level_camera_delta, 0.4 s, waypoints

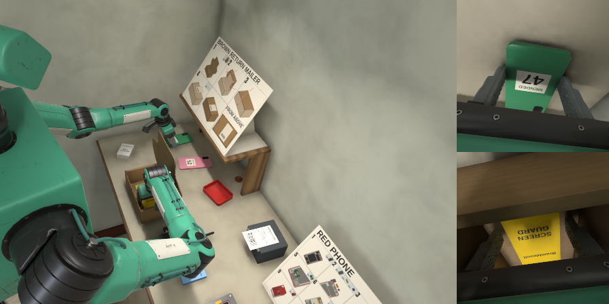R -163 1083 880, -14 95 27, -89 0 -46, 85. L -133 1087 1255, 26 95 15, -49 0 87, 71. Camera 1106, 9 67 74, 99 -13 0

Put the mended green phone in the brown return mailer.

R489415486500494496500 L424450456496528506488
